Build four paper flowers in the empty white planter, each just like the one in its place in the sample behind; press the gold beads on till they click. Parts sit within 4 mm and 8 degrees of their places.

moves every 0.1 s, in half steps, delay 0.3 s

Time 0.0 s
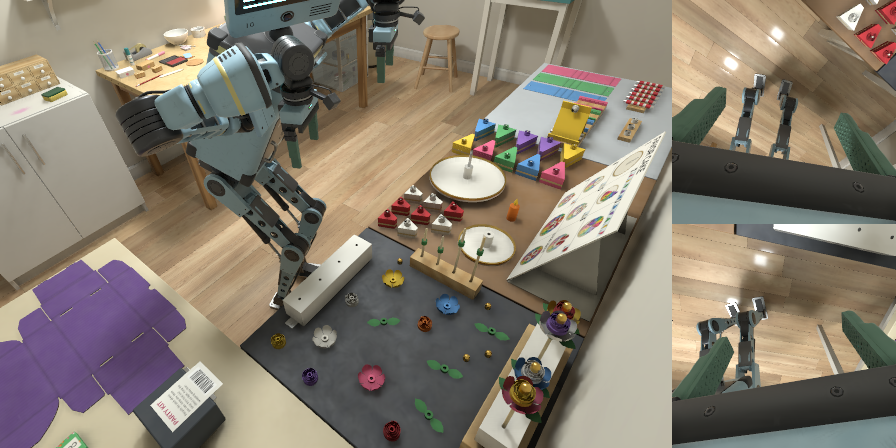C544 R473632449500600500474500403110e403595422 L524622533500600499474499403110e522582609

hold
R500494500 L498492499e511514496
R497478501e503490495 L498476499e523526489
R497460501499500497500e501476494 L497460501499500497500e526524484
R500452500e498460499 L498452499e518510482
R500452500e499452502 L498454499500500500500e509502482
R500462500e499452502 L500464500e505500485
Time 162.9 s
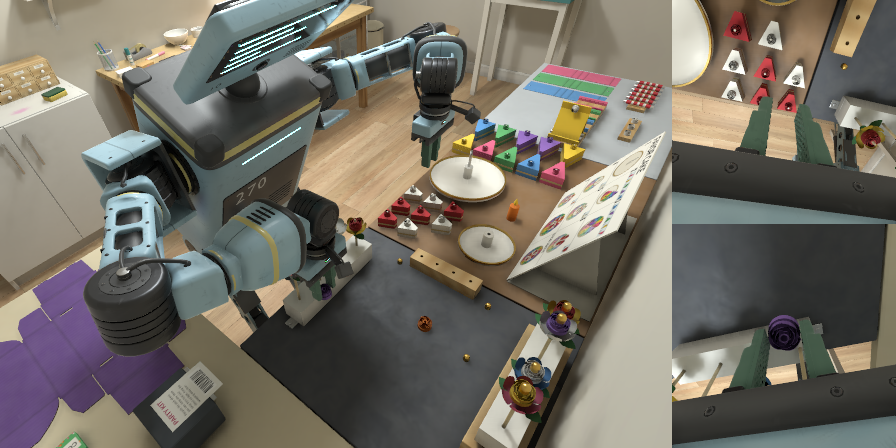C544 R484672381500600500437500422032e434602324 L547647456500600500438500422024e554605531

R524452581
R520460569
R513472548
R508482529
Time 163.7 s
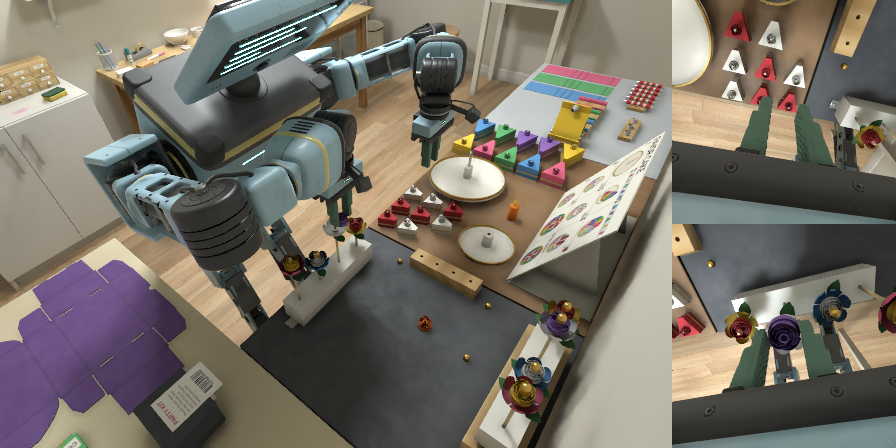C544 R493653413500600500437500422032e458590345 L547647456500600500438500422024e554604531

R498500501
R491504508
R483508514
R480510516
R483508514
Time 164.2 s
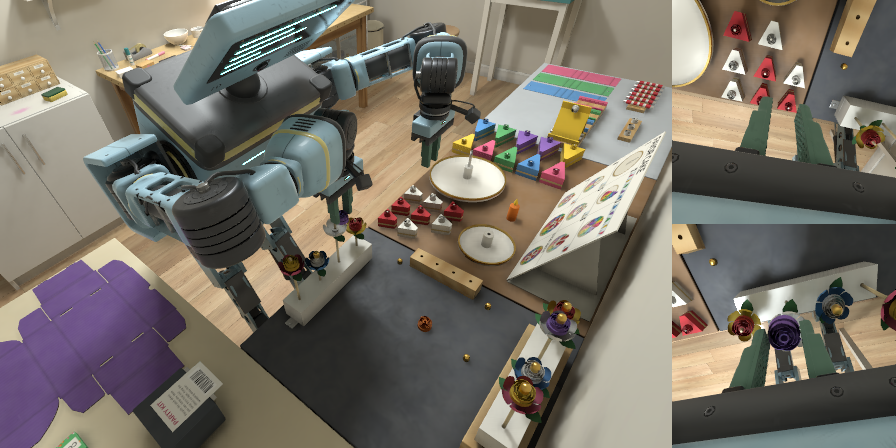C544 R493652414500600500437500422032e458590345 L547647456500600500438500422024e554604531

R491508508
R497510503
R500512500
R500514500
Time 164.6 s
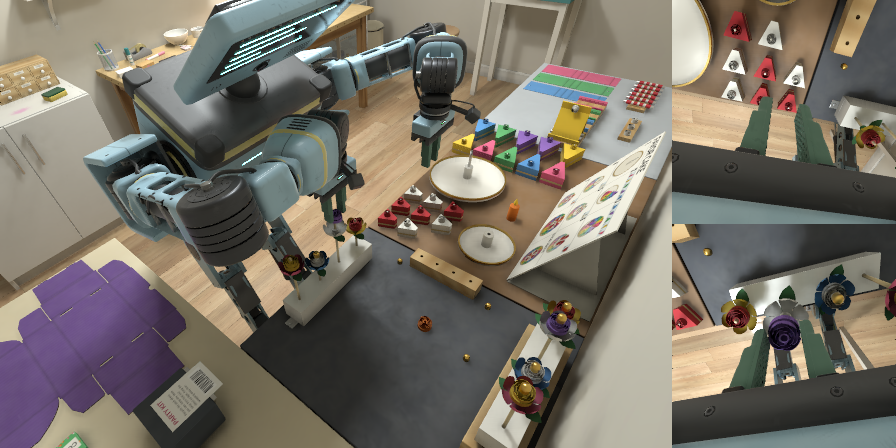C544 R489654417500600500438500422032e459590346 L547647456500600500438500422024e554604531

hold
hold
hold
R500508500
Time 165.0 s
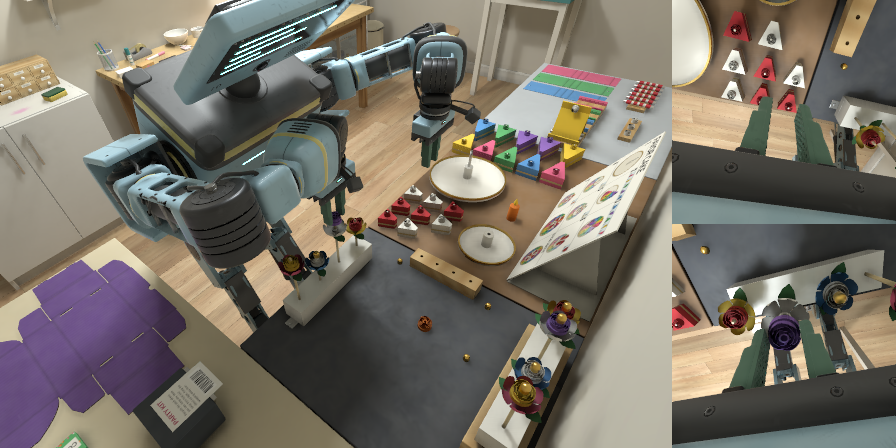C544 R488657417500600500437500422032e460591346 L547647456500600500438500422024e554604531

R502518499
R502520499
R500516500
R498510501
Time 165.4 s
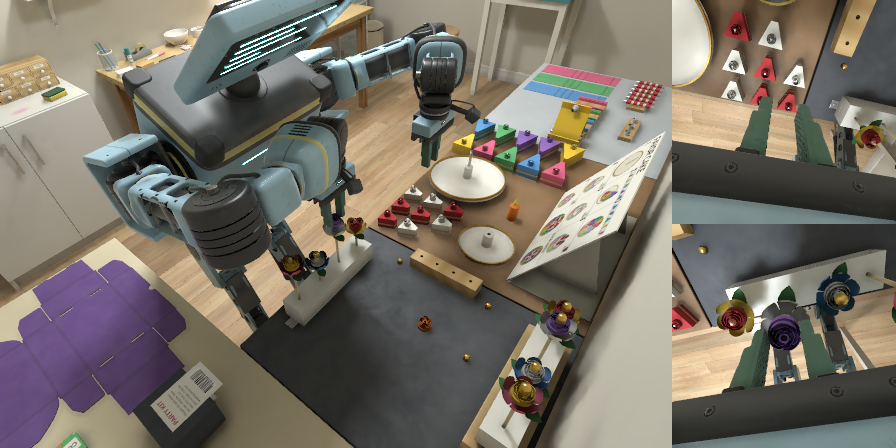C544 R488658417500600500437500422032e460592346 L547647456500600500438500422024e554604531

R500506500500500500510
hold
hold
hold
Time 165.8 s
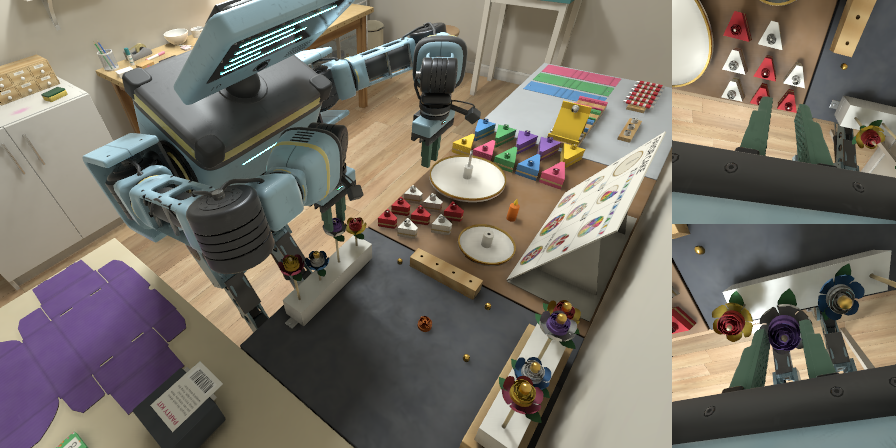C544 R488661417500600500438500422032e460594346 L547647456500600500438500422024e554604531

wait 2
R500484500
R502468499e494480499
R509462485e484478493
R521462468500502500500e480482488
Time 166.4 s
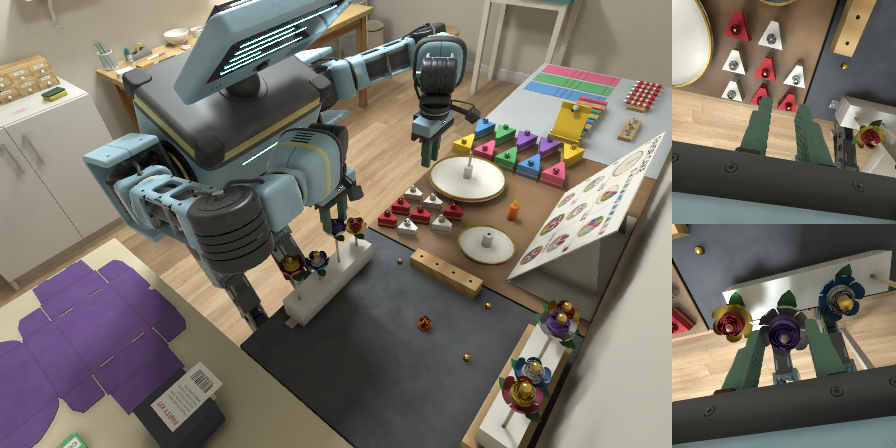C544 R488661417500600500438500422042e460594346 L547647456500600500438500422024e554604531

R539474443500506500500e476498476
R554488423500506500486e473508470
R561500413500504500500e476514470
R562504411500504500500
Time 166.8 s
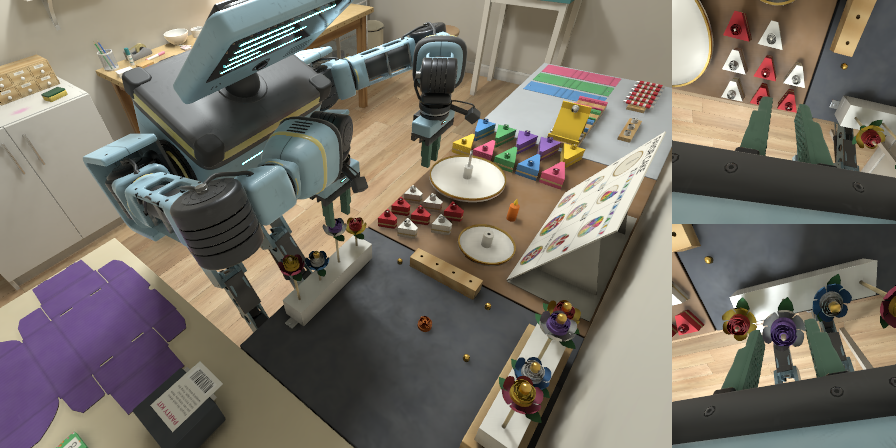C544 R492653412500600500437500423042e457590345 L546647456500600500438500422024e554604531

R561506413500506500500
R559506414499506498500
R553504422499506498500
R544504436
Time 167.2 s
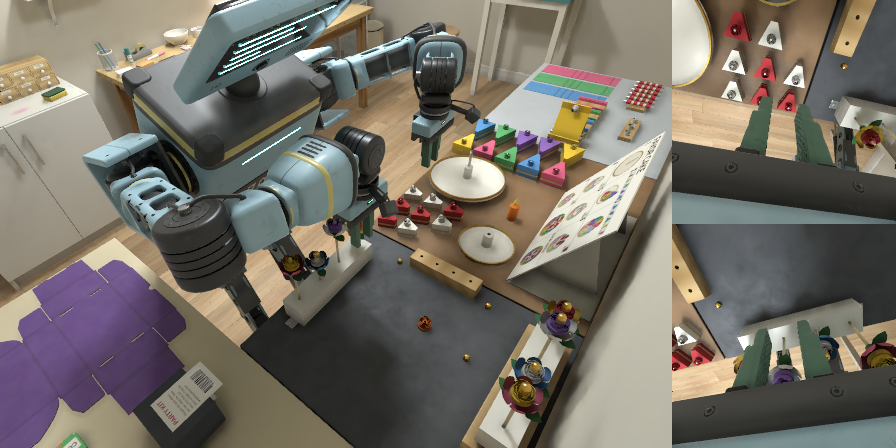C544 R505653394500600500434500425028e452593338 L547647456500600500438500422024e554604531

R532504456500504500500
R518502475
R508500488
hold
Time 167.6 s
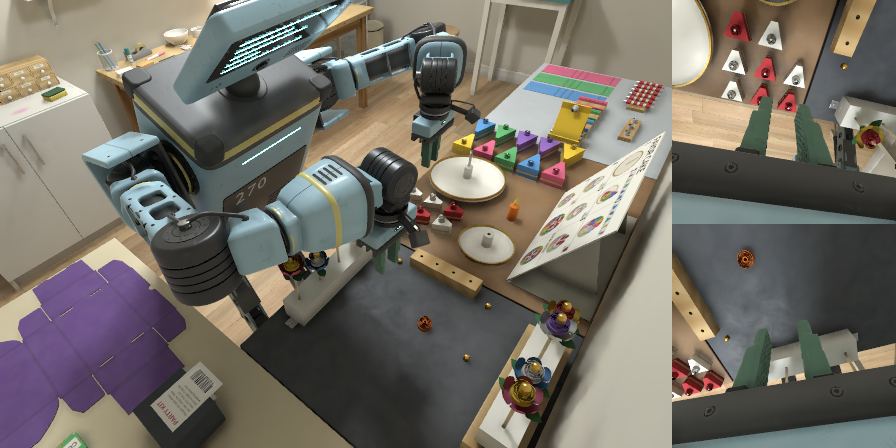C544 R516654378500600500431500428028e451597336 L547647456500600500438500422024e554604531

hold
hold
B500500505
B499501519
B499502537
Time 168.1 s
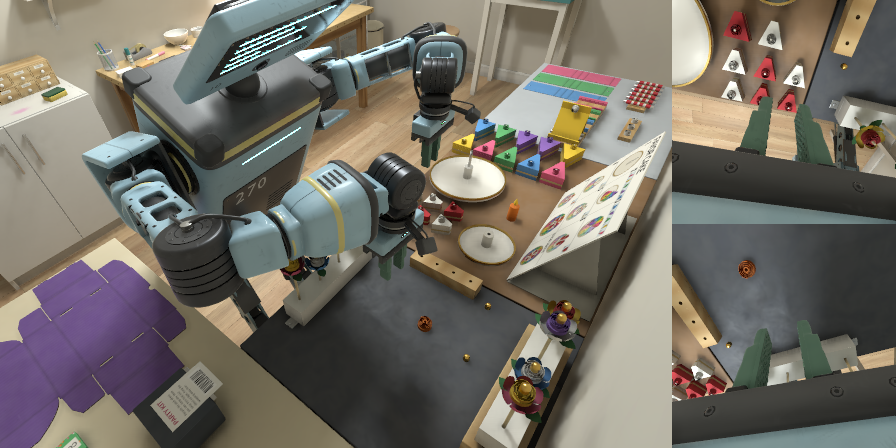C544 R518654375500600500430500428028e451598336 L547647456500600500438500422024e554604531

R501498504 B498502550
B498502554
B499502549
B499501537
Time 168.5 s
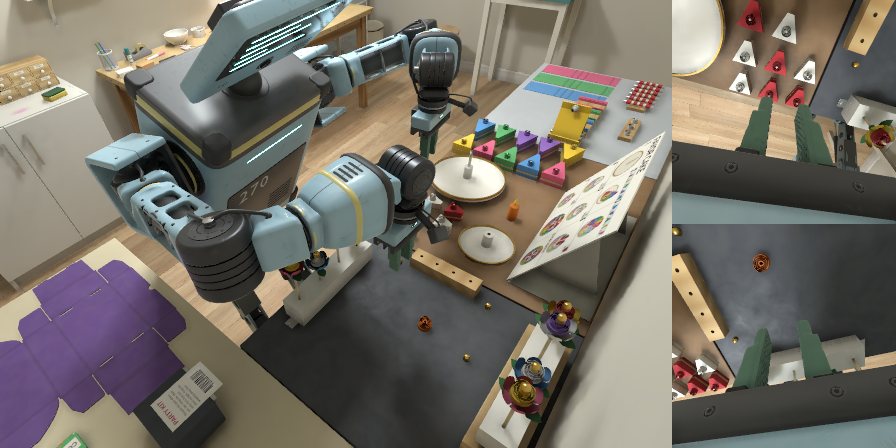C544 R522654381500600500434500425028e458598338 L546647463500600500442500418024e549604539

B499500518
hold
hold
hold
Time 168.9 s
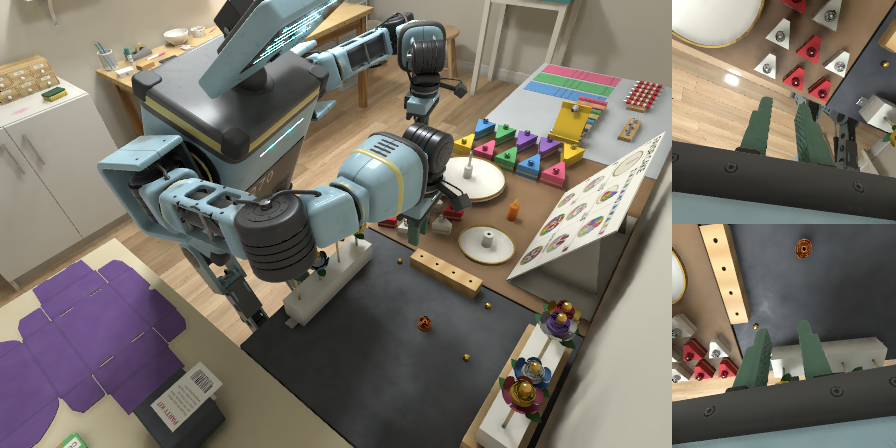C544 R533654398500600500447500415028e475598345 L544647483500600500455500410024e536604557

hold
hold
hold
hold
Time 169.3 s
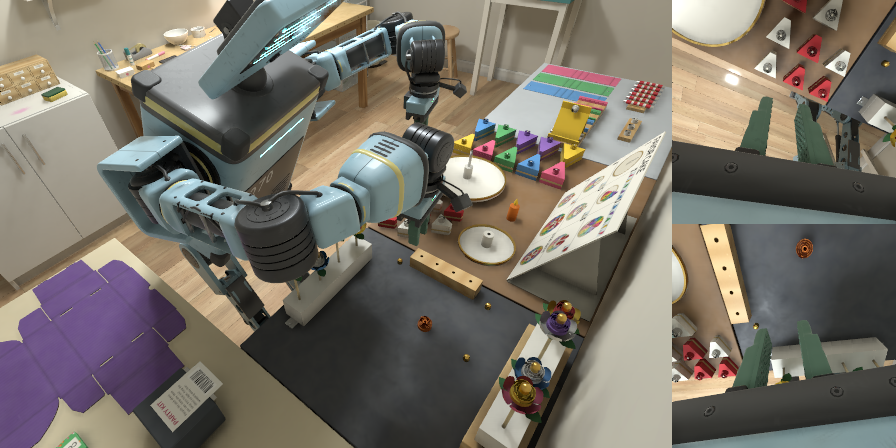C544 R533654397500600500446500416028e476598345 L544647482500600500455500411024e535604557

R506512490
R515526477500502500500
R526548458500504500500
R536566442500506500500
R541576435
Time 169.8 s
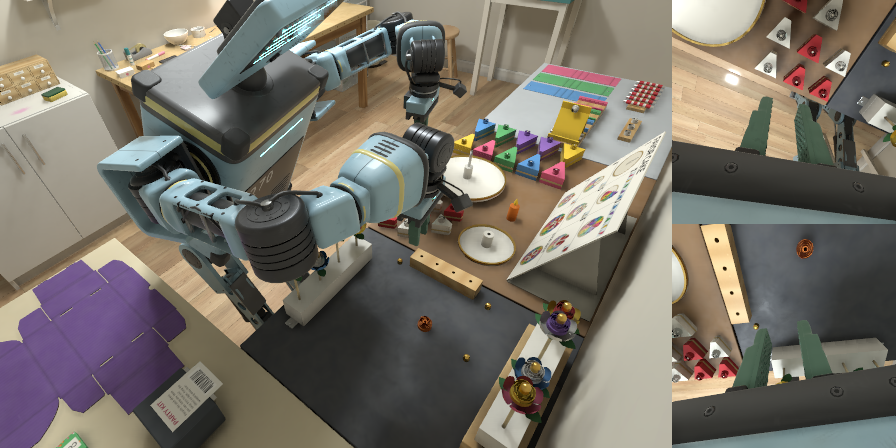C544 R533655397500600500447500415028e476598345 L544647482500600500455500411024e535604557

R542576432500504500500
R544578431499506498500
R542578432
R542578432499504498500
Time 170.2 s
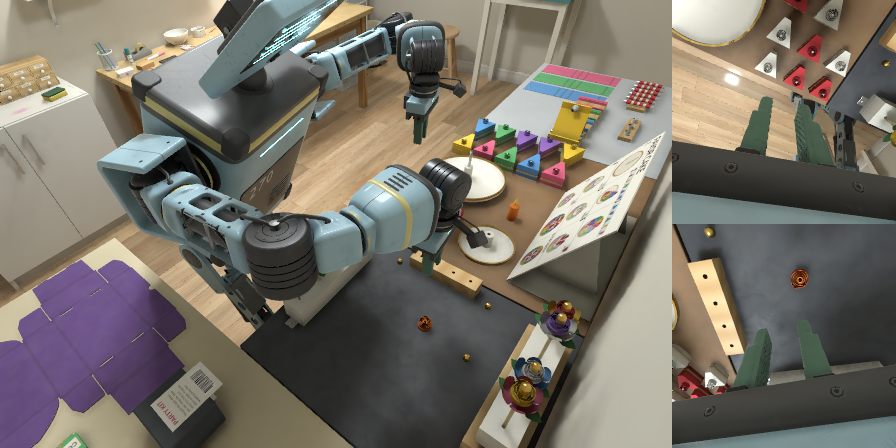C544 R540668385500600500444500417028e476606343 L544647482500600500455500411024e535604557

R543576434499506498500
R539570440
R533558450500504500500
R523540466500504500500
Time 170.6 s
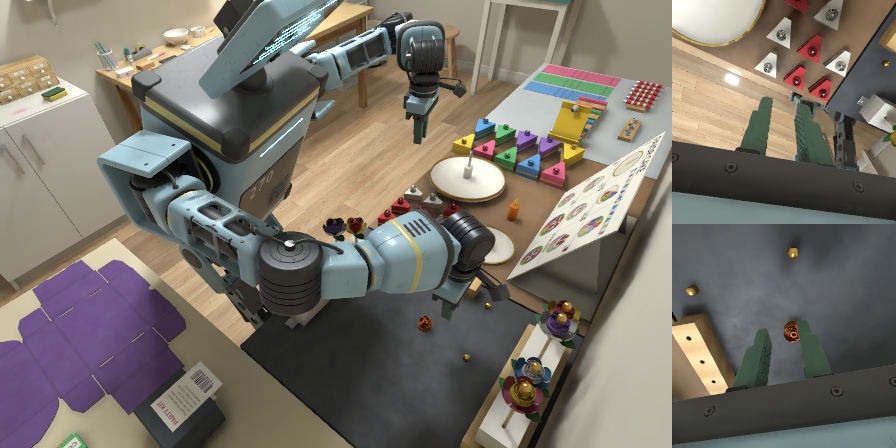C544 R550685370500600500441500419028e478617345 L544647482500600500455500411024e535604557

R515524481
R507510492499502498500
hold
hold
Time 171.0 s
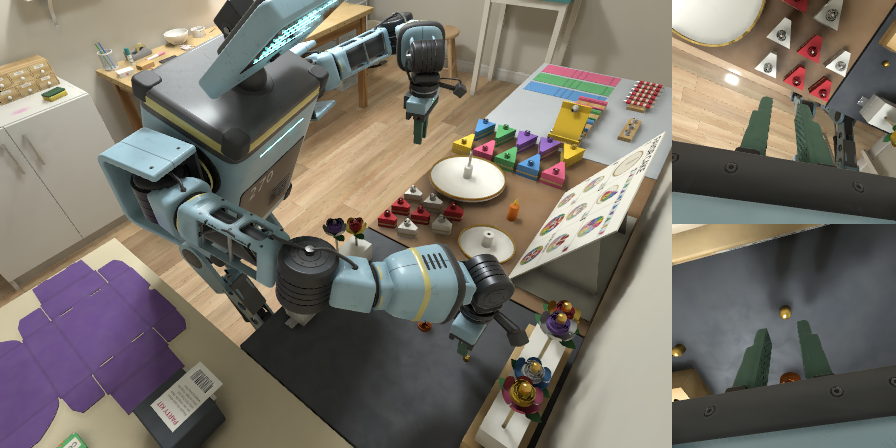C544 R557698359499600500438500421028e482626352 L544647482500600500455500411024e535604557

hold
R499516498500500500495
R499530498
R499536498
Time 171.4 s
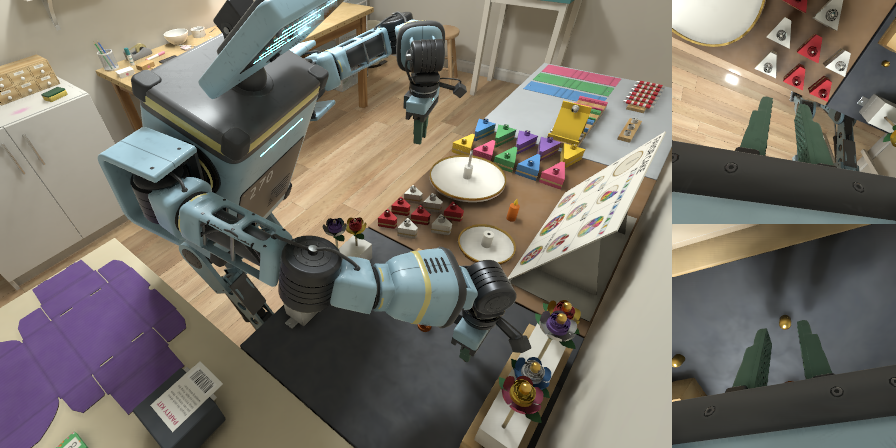C544 R557700358500600500438500422028e482627353 L544647482500600500455500411024e535604557

R500528500
R498516501
hold
hold
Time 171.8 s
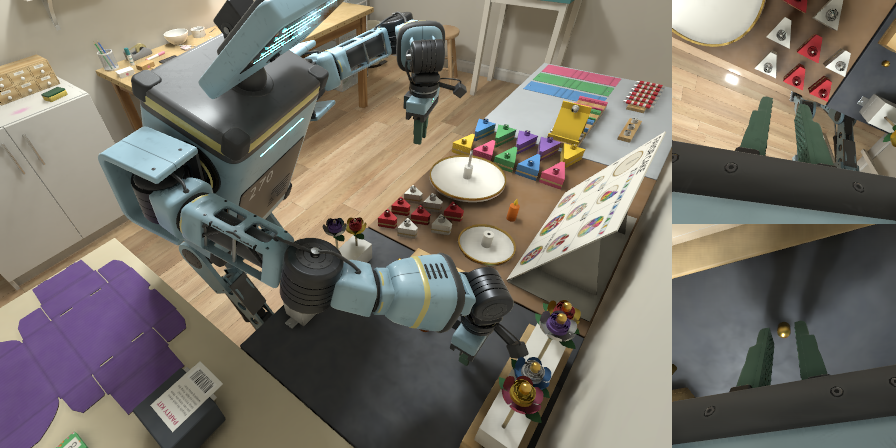C544 R557705357500600500438500422023e483630354 L544647482500600500455500411024e535604557

R502500499500500500477
hold
hold
hold
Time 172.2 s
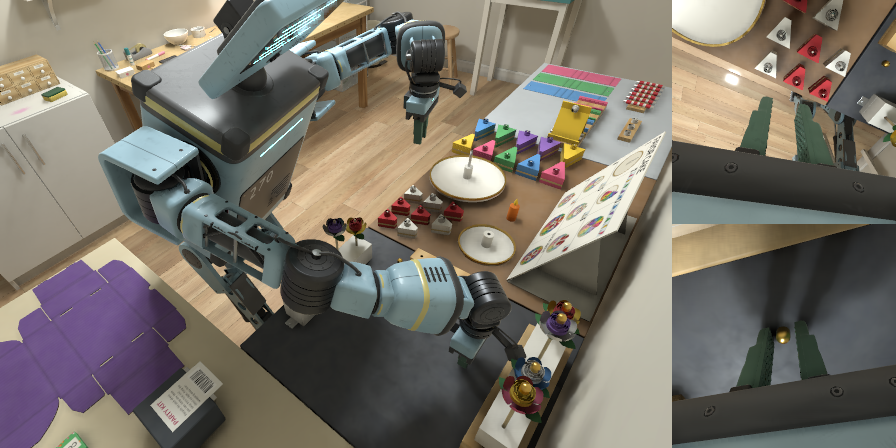C544 R557707358500600500438500422023e483631355 L544647482500600500455500411024e535604557

hold
hold
R498486501
R495470503500498500500
R486448512500496500500
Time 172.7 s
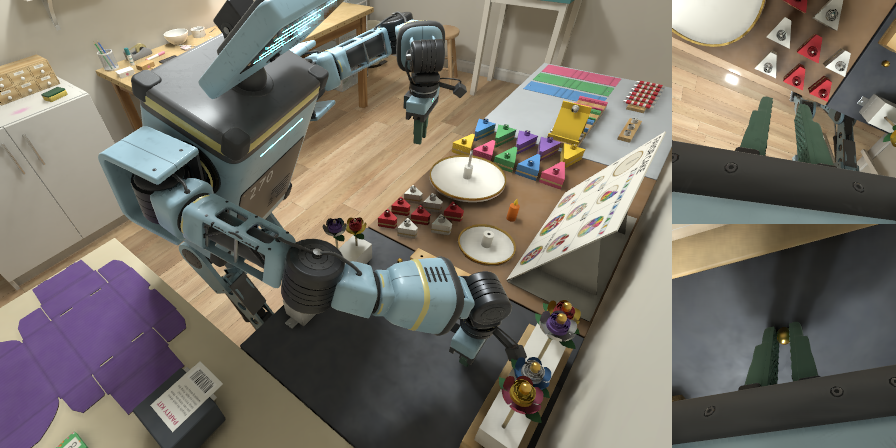C544 R557707358500600500438500422013e483631355 L544647482500600500455500411024e535604557

R473430522500496500500
R463420530500496500500e471440452
R456420533501496502500
R451420536501496502500
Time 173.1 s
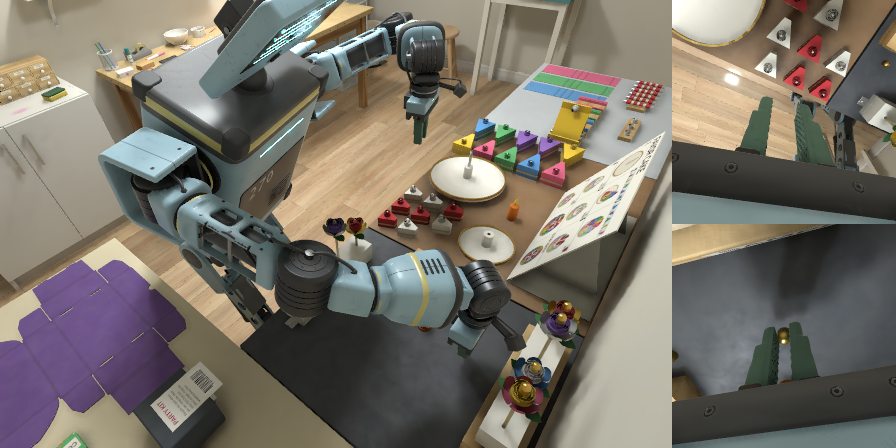C544 R555699359500600500439500421013e481627351 L544647482500600500455500411024e535604557

R449422537501496502500
R447422538501496502500
R445424537501496502500
R442426536501496502500
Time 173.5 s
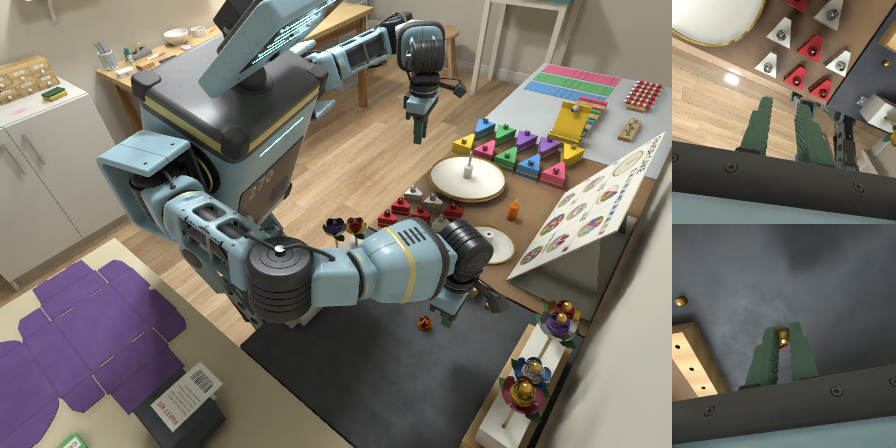C544 R545681367501600500442500419013e474615341 L544647482500600500455500411024e535604557

R444430535500496500500
R451440532500496500500
R459452525501496502500
R471468517
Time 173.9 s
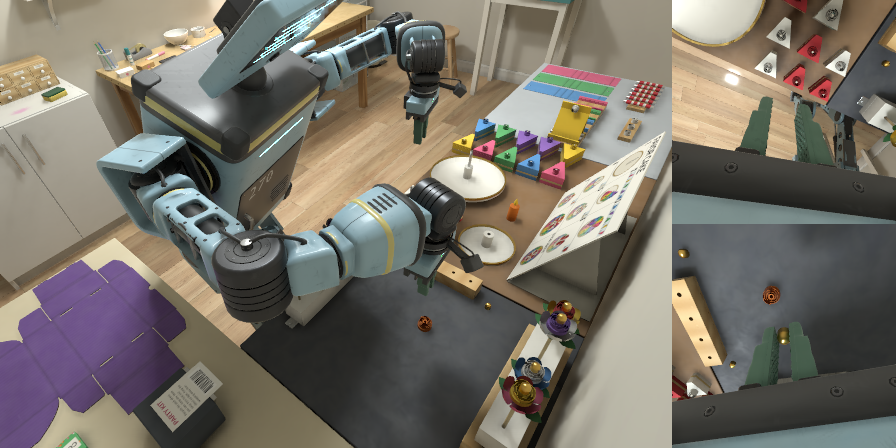C544 R533664375500600500444500417013e468605335 L544647482500600500455500411024e535604557

R482480509501498502500e492484497
R491492505e496486500
Re501496502
hold
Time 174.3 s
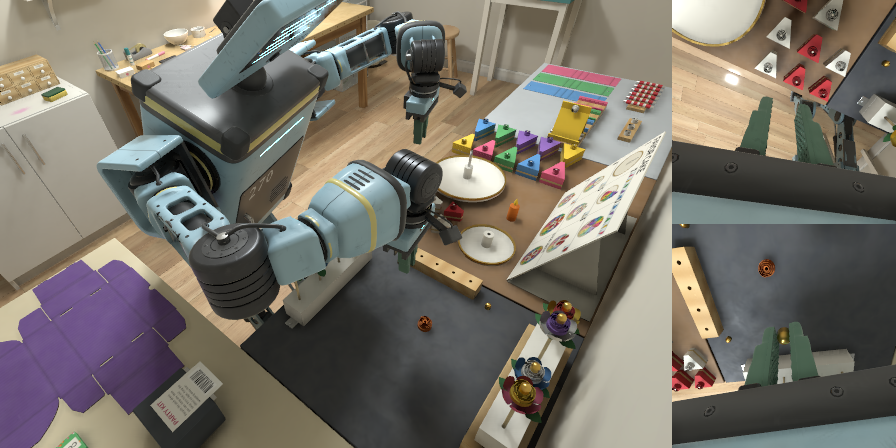C544 R525655379500600500446500416013e464599332 L544647482500600500455500411024e535604557

hold
B500500495
B500500481
B500500463
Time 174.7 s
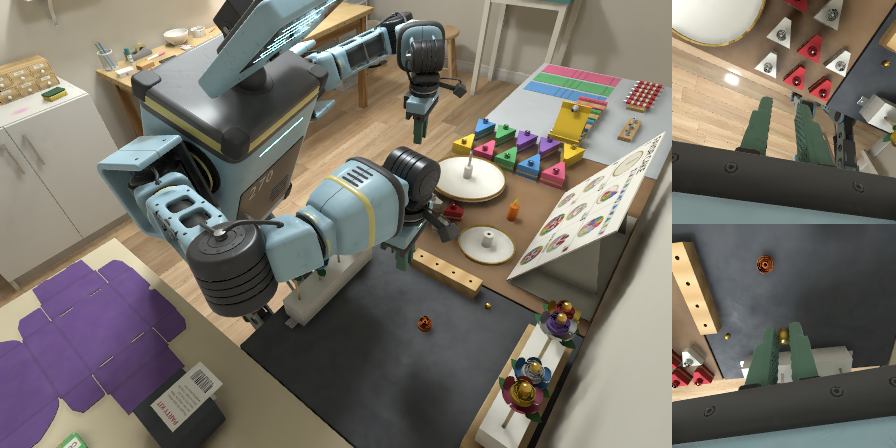C544 R524654380500600500446500416013e463598332 L544647482500600500455500411024e535604557

B501500450
B501500446
B500500451
B500500464
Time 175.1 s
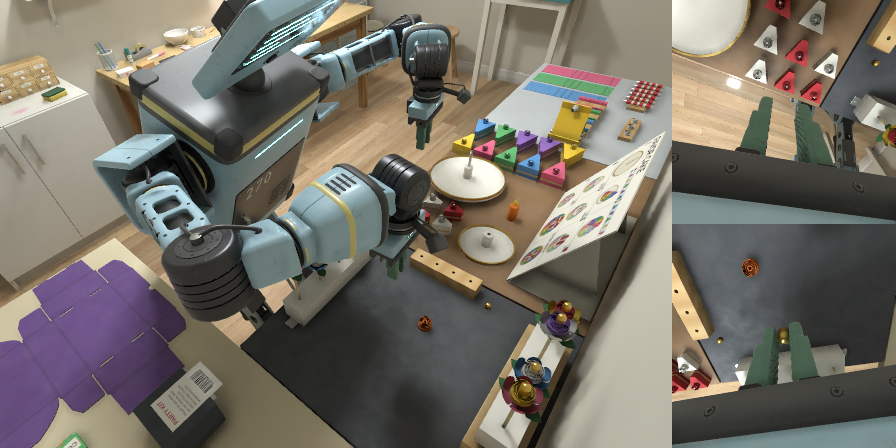C544 R518654372500600500440500420013e456598331 L545647473500600500448500414024e541604551

R500498503 B500500483
hold
hold
hold
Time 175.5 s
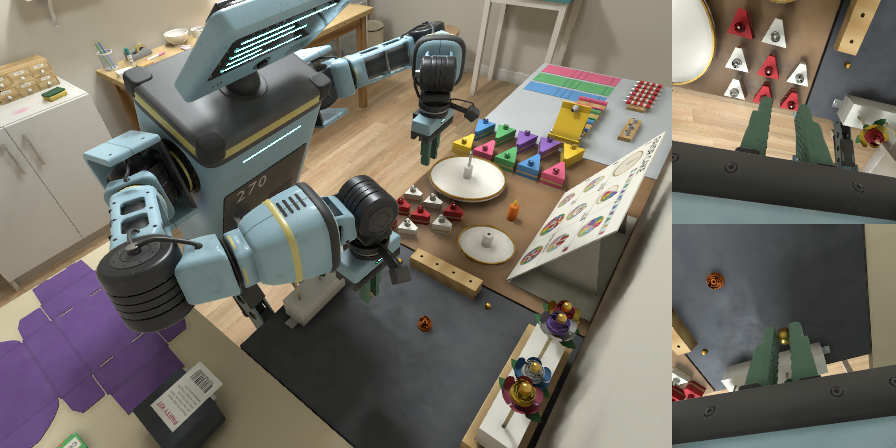C544 R506654361500600500430500429013e437598328 L546647457500600500438500422024e553604533

hold
R488500507500498500500
R474500518
R452500533500496500500
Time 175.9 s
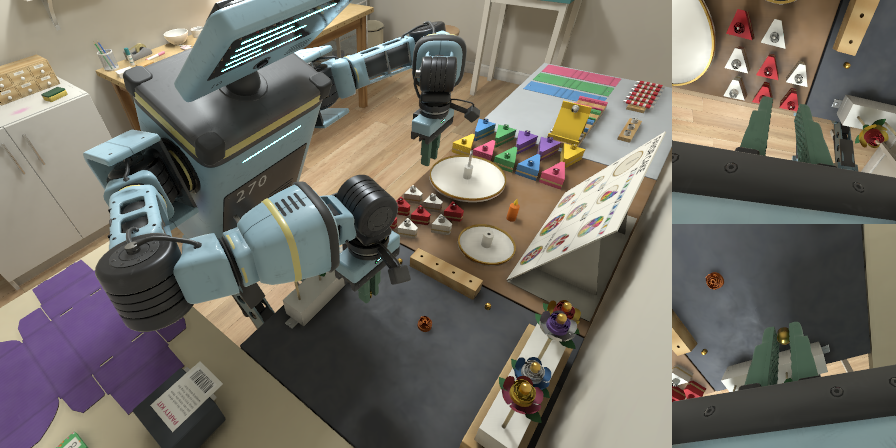C544 R506654361500600500430500428013e437598328 L547647458500600500438500422024e553604533

R434502545500496500500
R422502553500494500500
R417500556501494502500e470488491
R417500559501496502500e475486494
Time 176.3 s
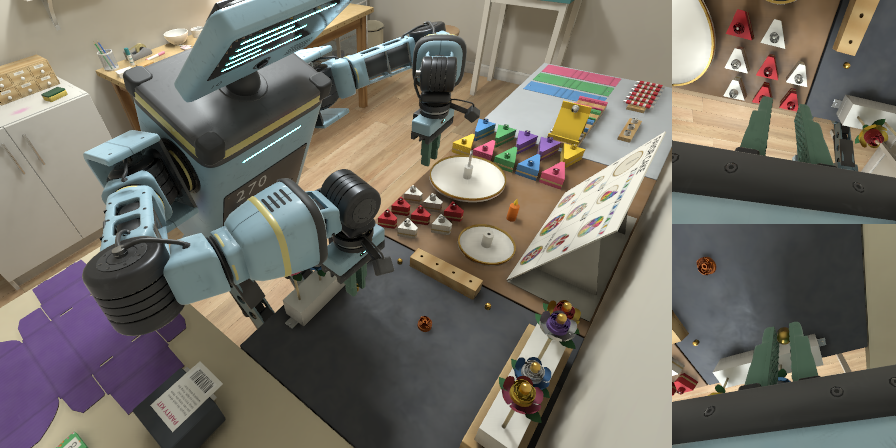C544 R498654367500600500432500427013e434598326 L547647457500600500438500422024e553604533

R418502558501496502500e481490495
R429502549501494502500e488492497
R442502539500494500500
R461500528500496500500
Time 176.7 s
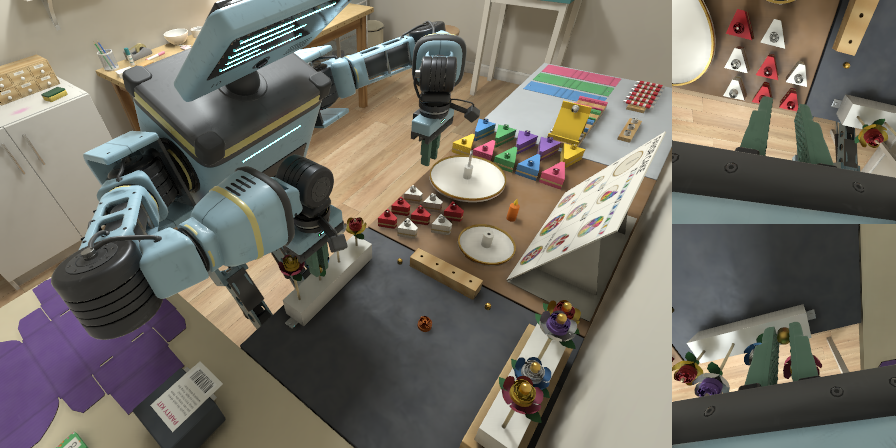C544 R480654379501600500435500424013e427596324 L547647457500600500438500422024e553604533

R475502517
R489500509
hold
hold
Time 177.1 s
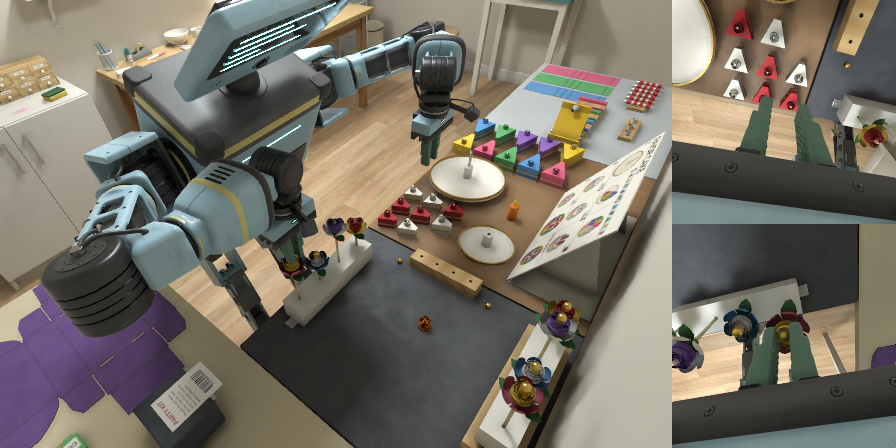C544 R469655387500600500437500422013e425594324 L546647457500600500438500422024e553604533

hold
R494504505
R488508510
R489508509500498500500
R495508507
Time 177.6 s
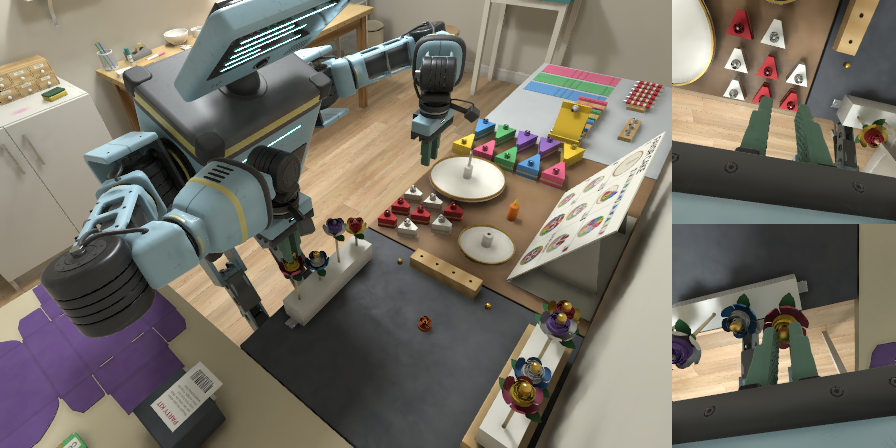C544 R468655388500600500437500422013e425594324 L547647457500600500438500422024e553604533

R498508504
R500508500
R499510498
R500510500
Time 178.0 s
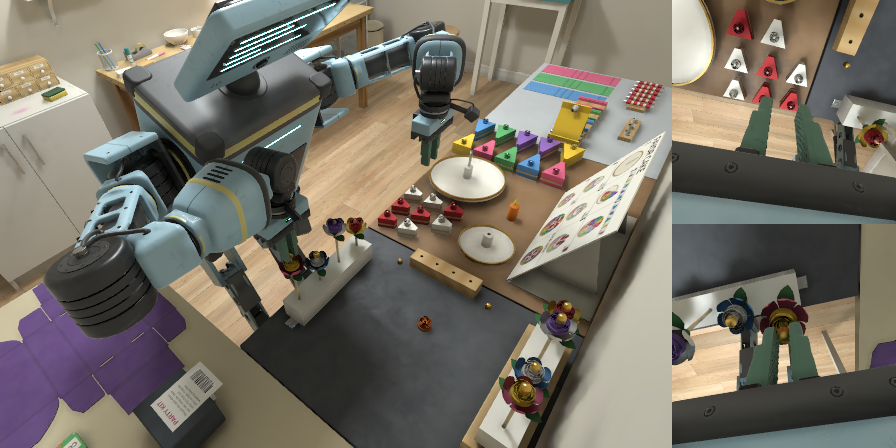C544 R466656389500600500438500421013e426595324 L546647457500600500438500422024e553604533

hold
hold
hold
R499508498
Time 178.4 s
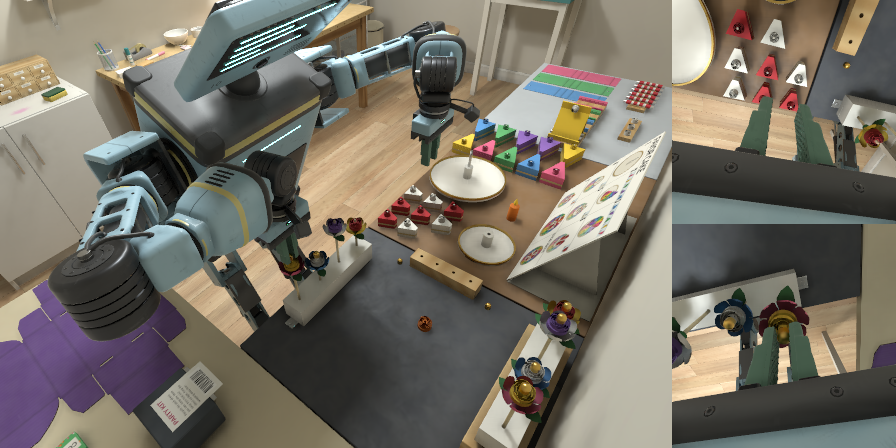C544 R466658389500600500438500422013e426596324 L546647457500600500438500422024e553604533

R499514498
R499518498
R499524498
R499524498
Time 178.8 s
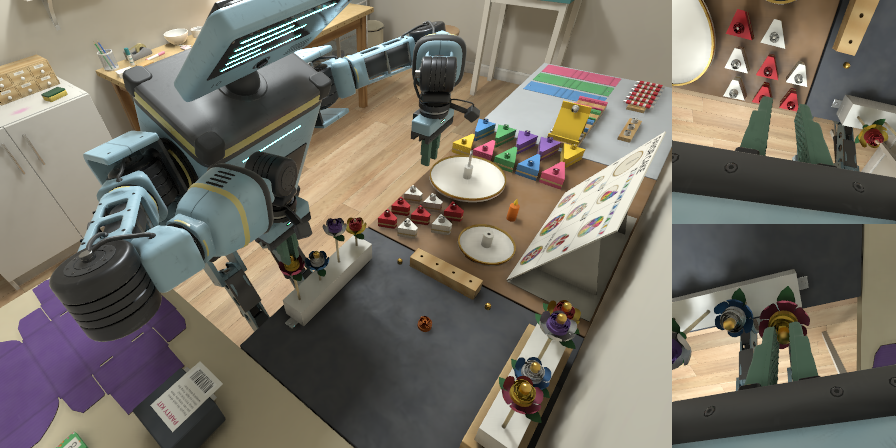C544 R466659389500600500438500422013e426597323 L547647457500600500438500422024e553604533

hold
hold
R497510500e503500500
R496500498e501494504
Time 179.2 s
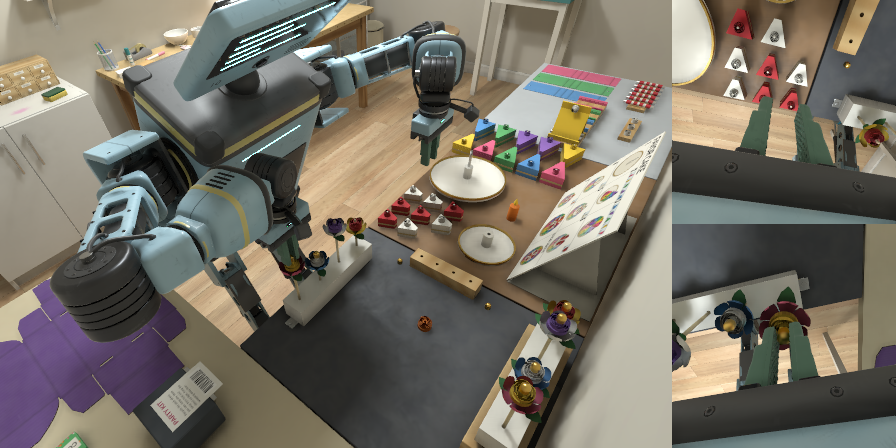C544 R466659390501600500438501422013e426597323 L546647458500600500438500422024e553604533

R499498498e498494501
R500500500500500500510
R498500501500500500503
R500498500
